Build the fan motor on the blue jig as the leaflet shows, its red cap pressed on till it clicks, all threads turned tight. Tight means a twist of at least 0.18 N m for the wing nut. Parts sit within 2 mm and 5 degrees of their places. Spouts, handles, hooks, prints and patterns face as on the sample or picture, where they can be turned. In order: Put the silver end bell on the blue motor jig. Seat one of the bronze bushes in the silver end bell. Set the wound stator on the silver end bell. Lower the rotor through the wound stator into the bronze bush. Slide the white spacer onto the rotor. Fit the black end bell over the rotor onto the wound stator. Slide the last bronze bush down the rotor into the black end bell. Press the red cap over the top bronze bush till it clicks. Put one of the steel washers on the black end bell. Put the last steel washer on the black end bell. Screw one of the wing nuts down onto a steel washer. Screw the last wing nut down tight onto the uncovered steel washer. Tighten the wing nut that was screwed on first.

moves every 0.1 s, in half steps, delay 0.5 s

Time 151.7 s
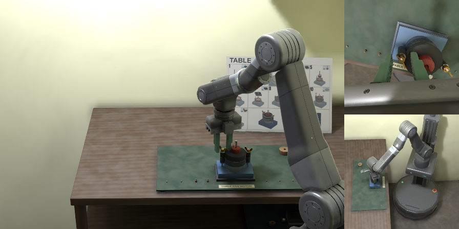C528 R542759665500600500593500537032e571642599

R501498497501612502500
R501498497500612500500
R501498497500612500500
R501498497500612500500
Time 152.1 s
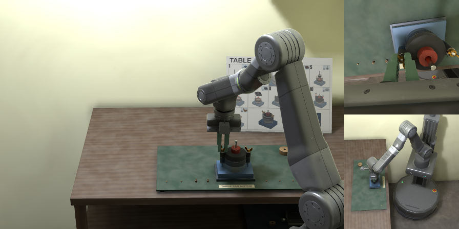C528 R542759665500600500599500486010e571642599

R501496497500612500500
R499496498500612500500
R499496498500612500500
R499496498500612500500
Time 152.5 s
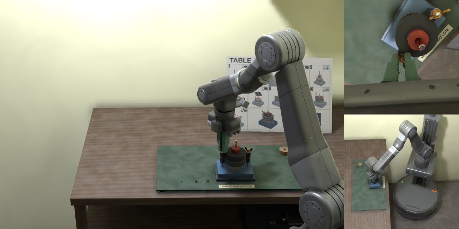C528 R543759665500600500556500417010e571642599

R499496498500612500500
R499496498500612500500
R500496500500612500500
R500496500500612500500
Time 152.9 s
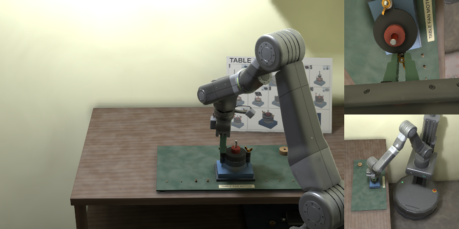C528 R543759665500600500486500401010e571642599

R502496499500612500500
R502496499502610499500
R502496499502610499500
R502496499500612500500
